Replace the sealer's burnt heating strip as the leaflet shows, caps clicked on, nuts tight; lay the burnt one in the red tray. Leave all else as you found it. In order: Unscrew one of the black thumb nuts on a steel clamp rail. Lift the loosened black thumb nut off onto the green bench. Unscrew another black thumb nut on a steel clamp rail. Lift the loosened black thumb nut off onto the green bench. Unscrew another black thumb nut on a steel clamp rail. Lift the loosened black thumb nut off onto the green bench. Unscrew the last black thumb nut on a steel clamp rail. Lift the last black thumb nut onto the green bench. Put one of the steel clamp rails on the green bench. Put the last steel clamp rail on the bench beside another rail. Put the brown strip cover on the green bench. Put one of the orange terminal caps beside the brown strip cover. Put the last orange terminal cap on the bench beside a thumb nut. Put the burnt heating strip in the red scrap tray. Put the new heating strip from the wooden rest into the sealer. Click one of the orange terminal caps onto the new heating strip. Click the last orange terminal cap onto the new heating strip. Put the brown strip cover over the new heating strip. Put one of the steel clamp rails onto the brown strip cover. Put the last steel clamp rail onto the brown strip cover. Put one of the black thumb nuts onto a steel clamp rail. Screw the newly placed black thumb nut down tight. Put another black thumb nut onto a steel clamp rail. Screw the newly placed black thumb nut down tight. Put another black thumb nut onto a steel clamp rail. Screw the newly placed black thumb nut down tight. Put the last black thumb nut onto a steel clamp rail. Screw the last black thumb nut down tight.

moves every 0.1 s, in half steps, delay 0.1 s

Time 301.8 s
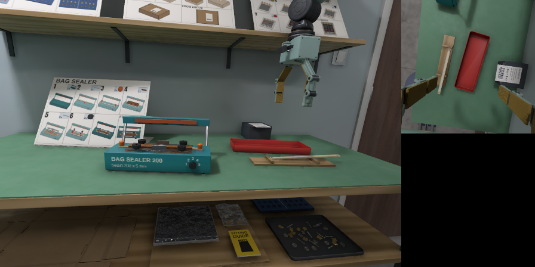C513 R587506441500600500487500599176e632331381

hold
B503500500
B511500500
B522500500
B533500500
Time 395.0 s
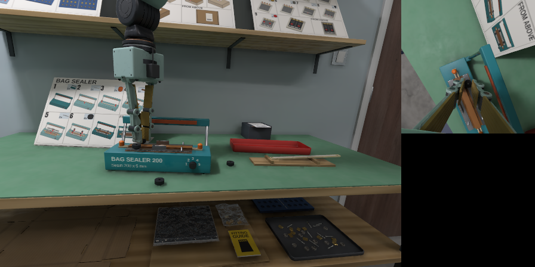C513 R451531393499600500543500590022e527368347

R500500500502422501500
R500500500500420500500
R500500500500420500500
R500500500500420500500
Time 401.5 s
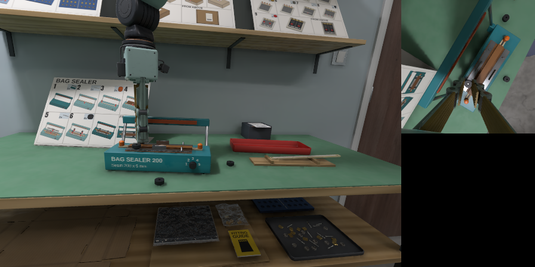C513 R451531393500600500545500411022e527368347

R500500500500420500500
R498500499500420500500
R500500500500420500500
R500500500500420500500
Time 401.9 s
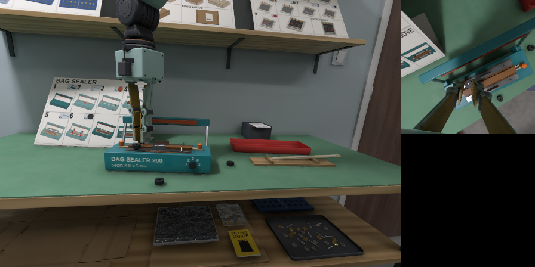C513 R451531393500600500587500450022e527368347

R500500500502420501500
R501500498502420501500
R501500498500422500500
R501500498498422499500
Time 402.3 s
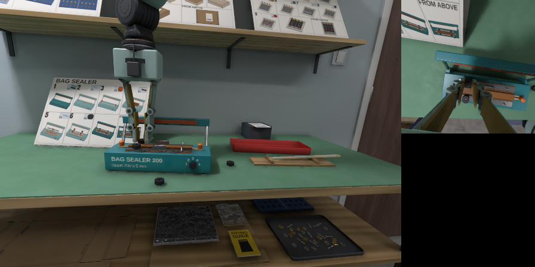C513 R451531393499600501600501509022e527368347

R500500500500420500500
R501500498500420500500
R501500498500420500500
R501500498501422498500
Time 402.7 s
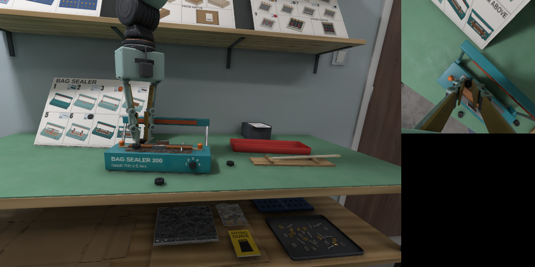C513 R451531393499600500577501564022e527368347

R500500500501422498500
R500500500500420500500
R502500501500420500500
R500500500502420501500
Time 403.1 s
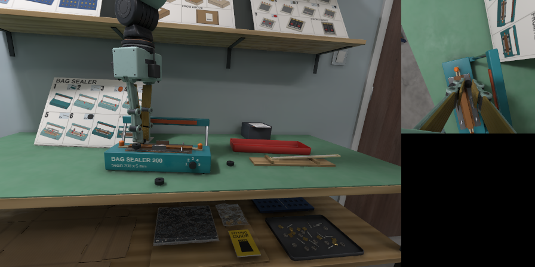C513 R451531393500600500528500596022e527368347

R500500500500420500500
R500500500500422500500
R502500501500422500500
R502500501502420501500
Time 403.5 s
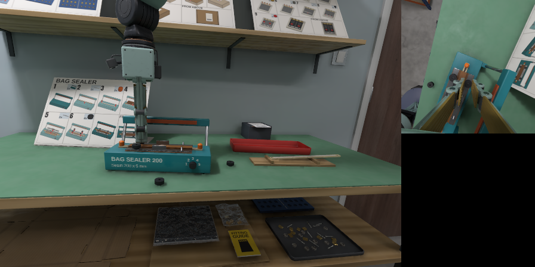C513 R451530393500600500468500595022e527368347

R502500501502420501500
R500500500502420501500
R500500500500420500500
R500500500500420500500
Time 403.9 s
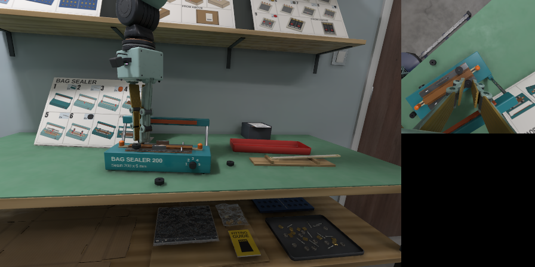C513 R451530393499600500420500560022e527368347

R500500500502422501500
R500500500502422501500
R499500502502420501500
R499500502500420500500
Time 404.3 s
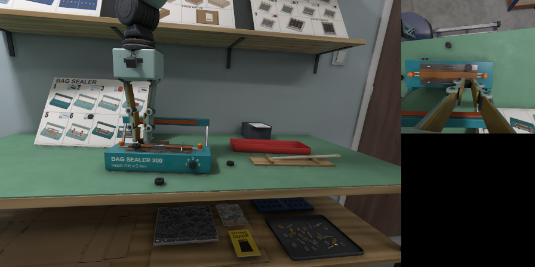C513 R451530393499600500400499504022e527368347

R499500502500438500500
R499500502500472500500
R499500502500494500500
hold
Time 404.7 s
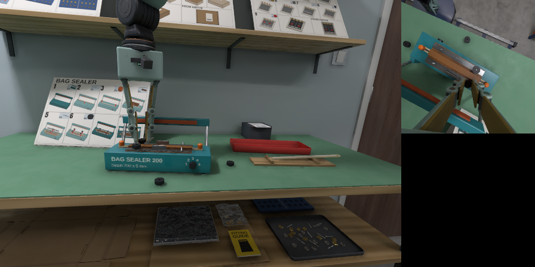C513 R451530393500600500408499462022e527368347

hold
R500500500500502500510
R500500500500502500508
hold
hold
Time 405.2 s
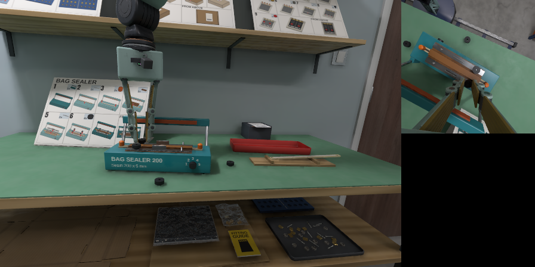C513 R451530393500600500408499462030e527368347

hold
hold
R500500500500518500500
R500500500500550500500
R500500500500572500500
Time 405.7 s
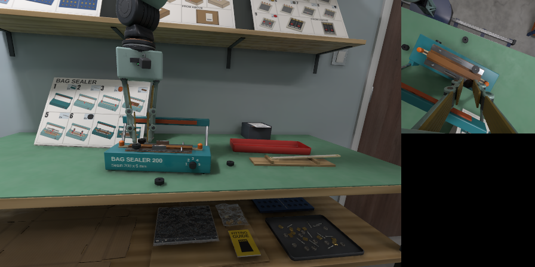C513 R451530393500600500404499471031e527368347

R500500500500580500500
R500500500500580500500
R500500500500578500500
R500500500500580500500
